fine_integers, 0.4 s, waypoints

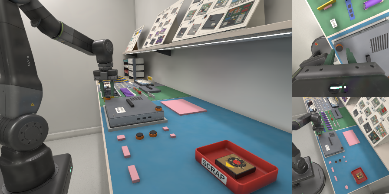R 358 234 79, 0 0 -100, 96 -29 0, 36. Base. Camera 321 -582 256, 27 93 -24, 96 -29 -3
35788,23355,7875,25174,18730,8,3641,0,0,0

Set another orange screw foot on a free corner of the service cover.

37572,14245,8344,18931,25069,39,3641,-9,2,-1
